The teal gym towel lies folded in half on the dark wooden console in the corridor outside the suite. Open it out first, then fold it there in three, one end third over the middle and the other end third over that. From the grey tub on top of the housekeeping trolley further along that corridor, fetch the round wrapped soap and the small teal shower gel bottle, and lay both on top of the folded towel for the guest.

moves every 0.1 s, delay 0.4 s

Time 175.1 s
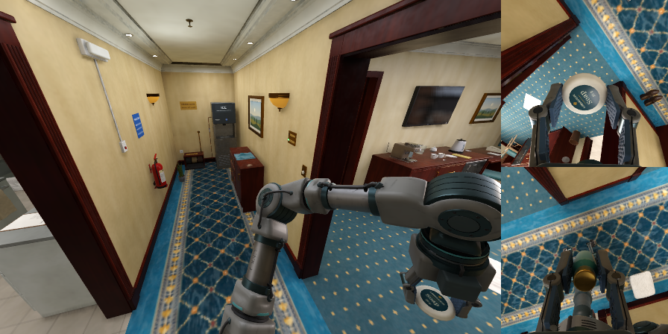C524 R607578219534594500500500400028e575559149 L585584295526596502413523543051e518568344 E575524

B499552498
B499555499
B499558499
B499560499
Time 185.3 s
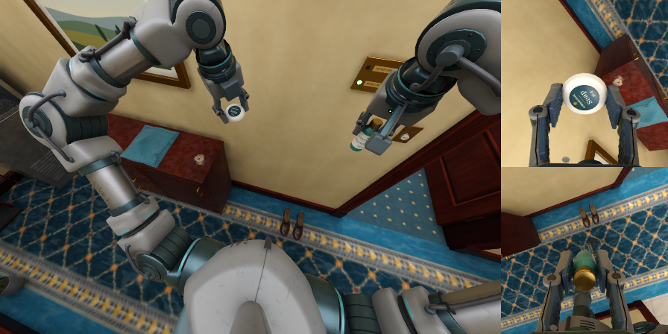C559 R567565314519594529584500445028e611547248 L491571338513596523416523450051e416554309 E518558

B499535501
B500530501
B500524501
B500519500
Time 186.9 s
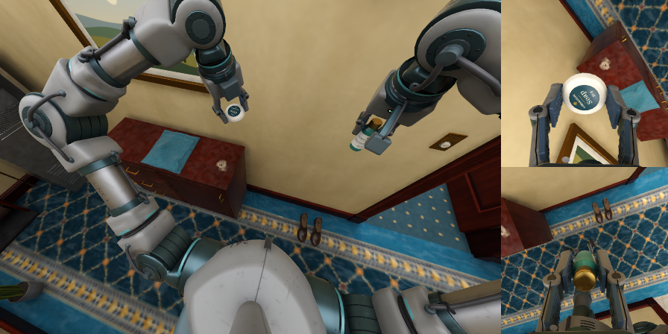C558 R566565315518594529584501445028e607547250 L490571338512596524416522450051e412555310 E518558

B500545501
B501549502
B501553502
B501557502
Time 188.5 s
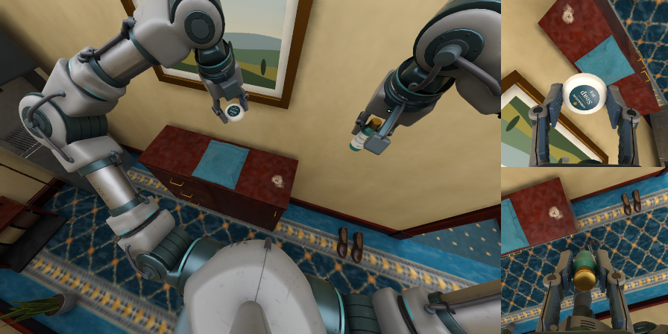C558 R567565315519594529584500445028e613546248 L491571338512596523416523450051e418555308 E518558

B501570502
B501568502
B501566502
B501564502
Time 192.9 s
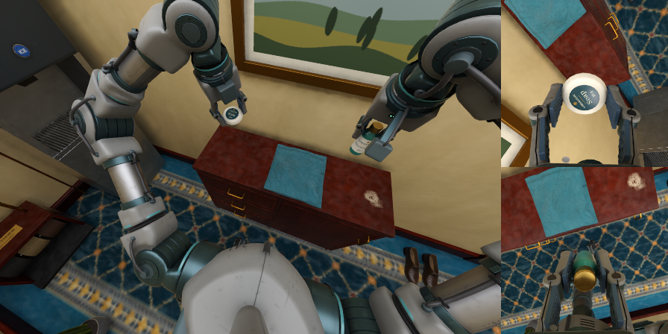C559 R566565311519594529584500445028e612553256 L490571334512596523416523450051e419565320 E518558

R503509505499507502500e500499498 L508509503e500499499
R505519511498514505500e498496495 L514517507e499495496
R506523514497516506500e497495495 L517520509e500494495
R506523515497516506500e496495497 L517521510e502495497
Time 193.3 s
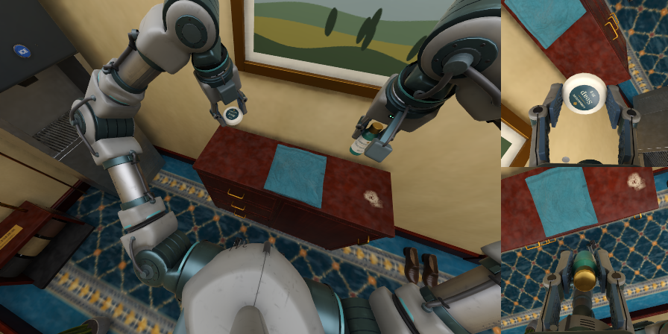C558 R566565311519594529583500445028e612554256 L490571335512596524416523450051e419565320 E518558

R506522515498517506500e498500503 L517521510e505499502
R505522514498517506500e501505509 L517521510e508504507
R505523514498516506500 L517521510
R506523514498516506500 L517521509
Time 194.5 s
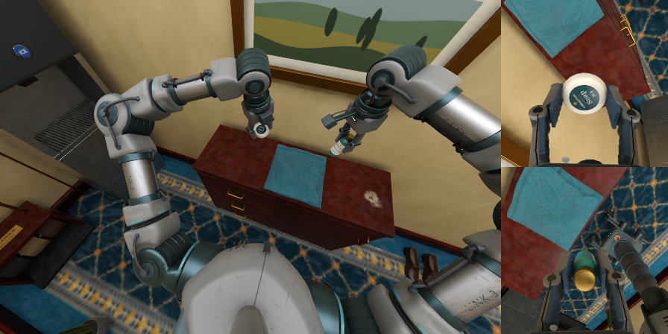C559 R573595331507600506525504403028e612558262 L511599349512597523416522450051e428568325 E518558

R506523515502515509500e512520507 L515521510497501500500
R508523515504514510500 L514521511497501500500
R509522514505513510500 L514521511497500501500
R508523514506513510500 L513522510496500502500
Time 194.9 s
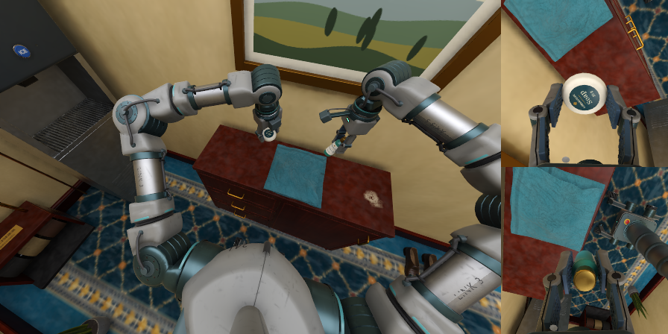C559 R575606338498600501500501400028e612562267 L518609353512597523416522450051e434571329 E518558

R508523514506513511500 L513521510496501501500
R508523514506513511500 L513521511497501501500
R508522515506513510500 L513521511497500501500
R508522515506513510500 L513521511496500501500
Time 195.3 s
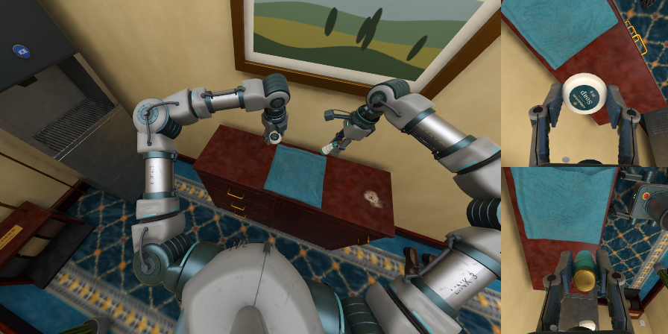C559 R578617346484598508478505402028e618570268 L525619359510598517416518449051e441577333 E518558

R507522515506513511500 L513522511496500501500e522513504
R508523515506514511500 L513522511496501501500
R508523515505514510500 L513521511496501501500
R507522515505513510500e507517498 L512521511497500501500
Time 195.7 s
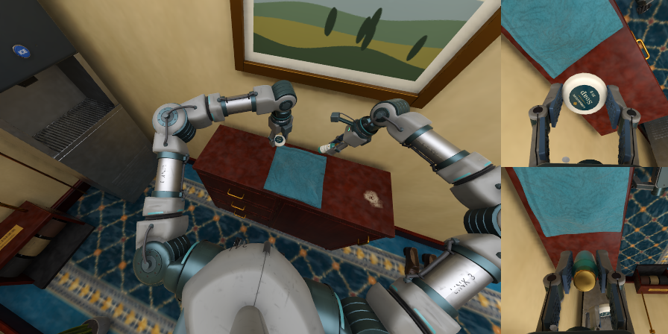C559 R582628353471593521458507410028e625579267 L531629364508599511415513449051e448583336 E518558

R507522515506513511500e506517500 L511521511497500501500
R506524514507513511500 L511523510497500501500
R503529511508512510500 L510529507498500500500
R499535508510510509500 L509535503499500500500
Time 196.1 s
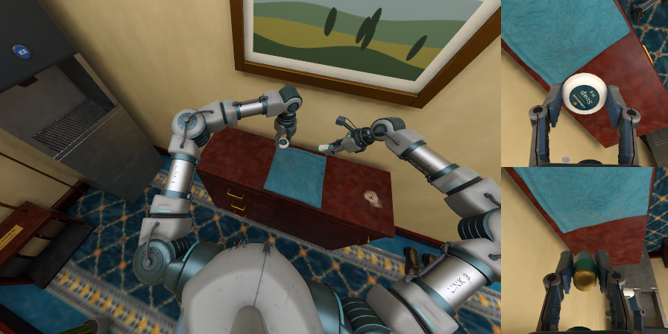C559 R586639361462586535439505421028e630588265 L537640370506600504414507449051e458589338 E518558

R494541505512508509500 L507541499e514524501
R491546503513507510500 L506545497e510522500
R491548502514507509500 L505547496
R490547502514507509500 L505547496
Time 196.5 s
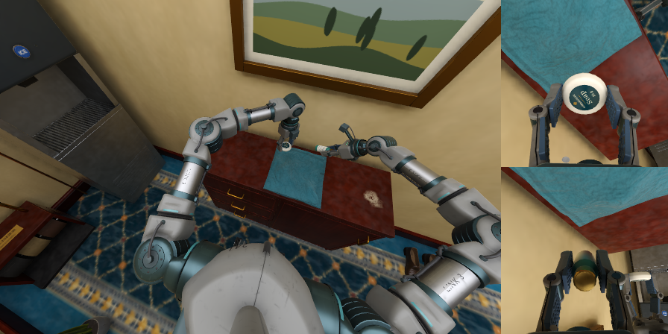C559 R588651367456574551425501434028e633596263 L542652374505600499414504449051e467597338 E518558

R490546501512506508500 L505545496
R491544501511506507500 L505542497500500499500
R493539500508505505500 L502538497e512522496
R495535499505503503500 L500534497
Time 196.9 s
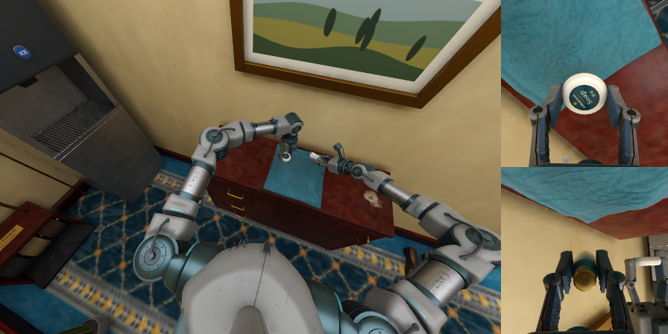C559 R586673369453556568418501443028e636611262 L545674374504600499414503449051e471608339 E518558

R497528499 L499526499
R498521498 L498521499
R498514498 L498517499
R498509499 L498516498
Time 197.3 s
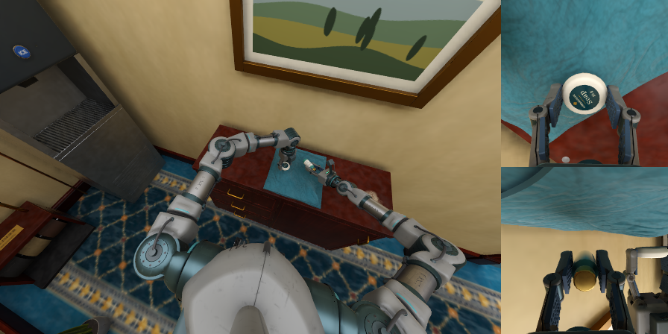C559 R583692370454542579413500450028e634634259 L548693373505600498414503449051e475618337 E518558

R498504500 L499508499
hold
L498500499
hold
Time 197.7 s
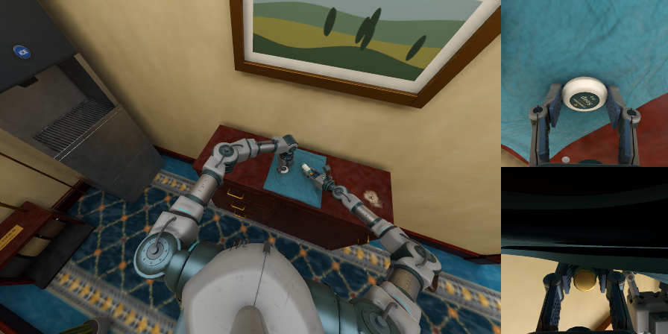C559 R584701370455541579413500450028e631649256 L548702373505600498414504449051e477625336 E518558

hold
hold
hold
R498498500500500500524 L498499499500500500517
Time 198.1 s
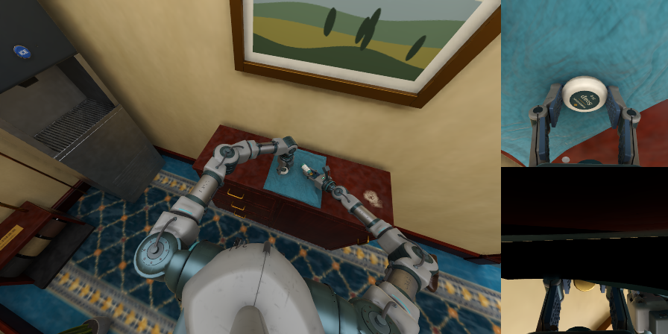C558 R584702370455540579413500450028e630651256 L548704373505600499414504449051e477626336 E518558

hold
hold
hold
hold
hold
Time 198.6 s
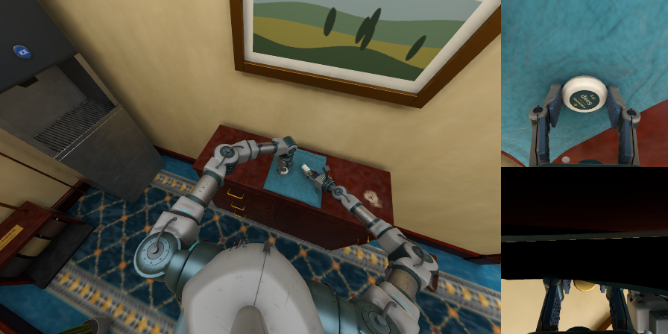C558 R583702370455540579413500450029e630651256 L548704373505600499414504449051e477626336 E518558

L499497499
R499497498 L499495499
R499493498 L498491499
R500487497 L498485499
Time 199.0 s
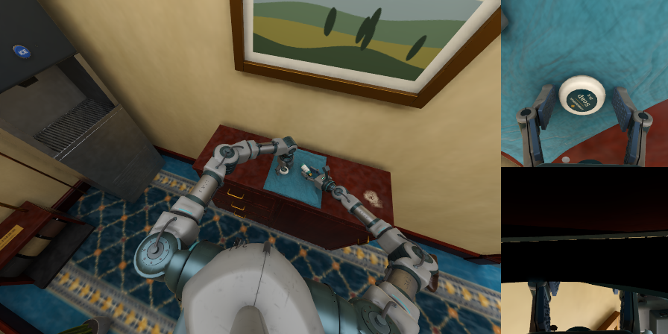C559 R583702370454540579413500450052e630651256 L548704373505600499414504449068e477626336 E518558

R500478495 L498477499
R501470494 L498469499e500482502
R503464492 L498462499
R503458490 L498457499
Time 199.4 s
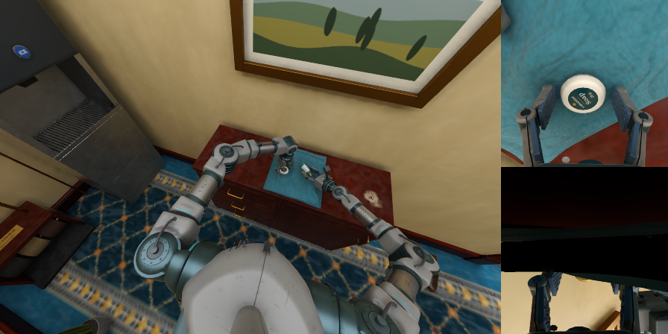C559 R584701370455540579413500450052e630650255 L548702373505600499414504449068e477626336 E518558

R503455489 L494455499
R505455487 L487456497
R506456483e505482493 L479458496e481477504
R507456481e508469480 L472460495e473476503
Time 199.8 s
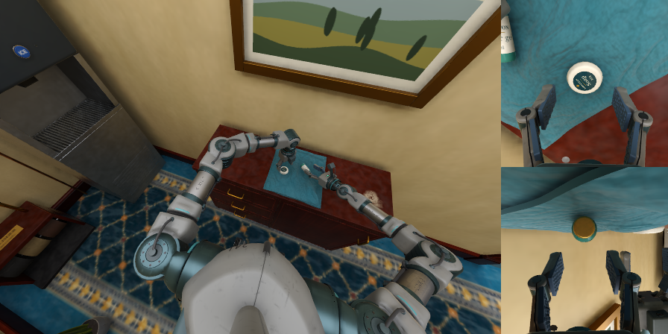C559 R585688367455540579413500451052e637631255 L548688373505600499414504449068e474615338 E518558

R509456479 L467461495e470477503
R508454478 L466461495
R508457478 L466462495
R509458479 L466462495
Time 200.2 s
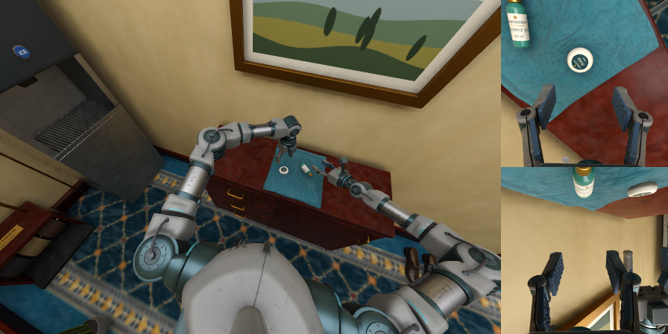C559 R588671362454540579413500450052e641619250 L543671372505600499414504449068e467607339 E518558

R507465484 L473469496
R502481492 L486484497
hold
hold
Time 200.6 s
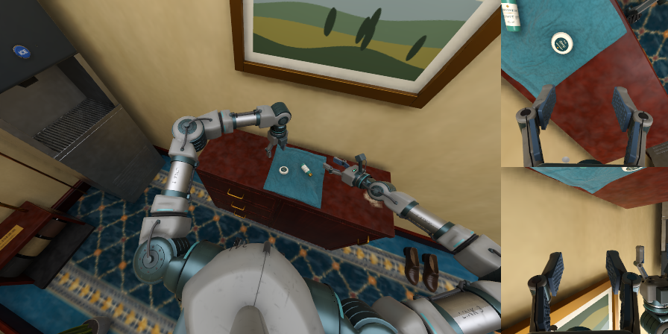C559 R594653353455540580413500451052e644605238 L529654370506600499414505449068e451597340 E518558

hold
hold
hold
R496497499 L496498499
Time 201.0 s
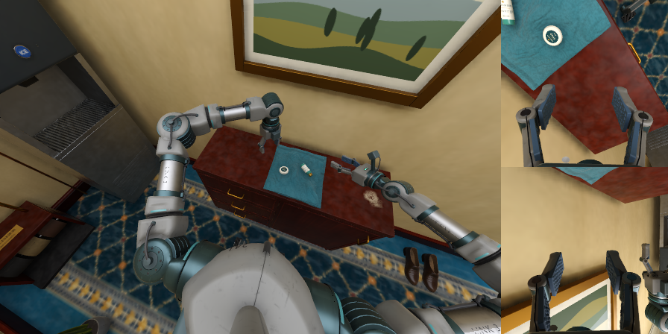C558 R596645349455540579413500450052e645603232 L523646369506600499414504449068e445594340 E518558

R496497500
L497499500
hold
hold
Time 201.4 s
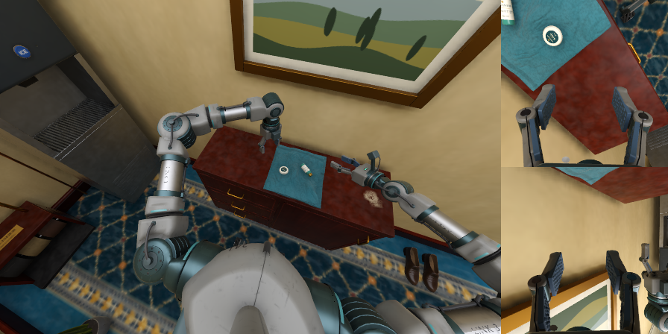C558 R596645349454540579413500450052e645603232 L522646369505600499414504449068e445594339 E518558

hold
hold
hold
hold
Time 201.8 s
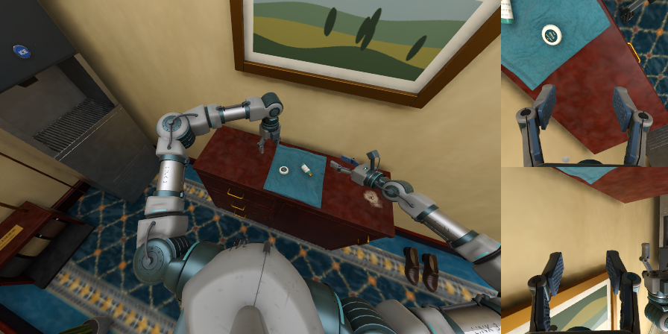C559 R596644349454540579413500450052e645602232 L522646369505600499414504449068e444594339 E518558

hold
hold
hold
hold
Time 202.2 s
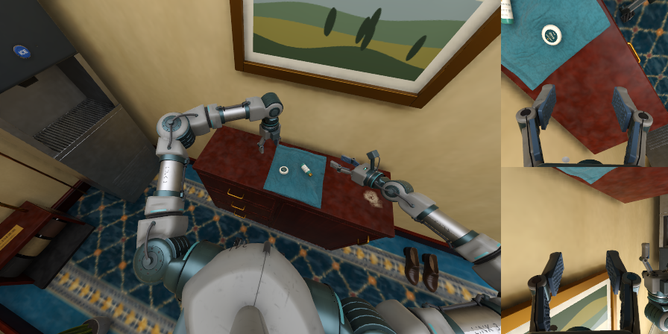C559 R596644349454540579413500450052e645602232 L522646369505600499414504449068e444594339 E518558

hold
hold
hold
hold
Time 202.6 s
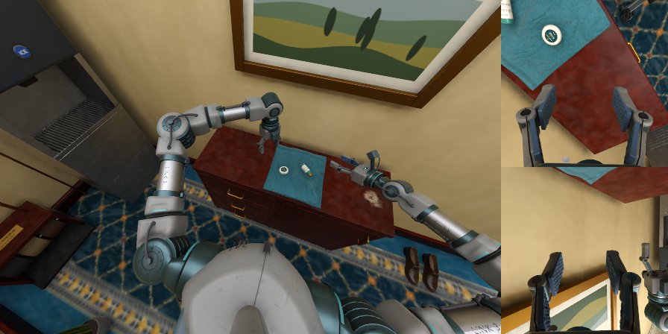C559 R596644349454540579413500450052e645602232 L522646369505600499414504449068e444594339 E518558

done
